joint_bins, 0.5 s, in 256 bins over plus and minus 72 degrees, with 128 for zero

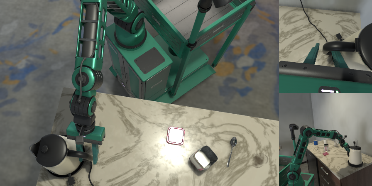R joints -19 18 29 98 8 31 -5, 784 417 129, 37 42 -83, 69 -72 -6, 46. Camera 685 613 1190, -20 -27 -94, -81 58 0

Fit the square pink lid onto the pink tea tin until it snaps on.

130 124 128 129 126 131 129 91
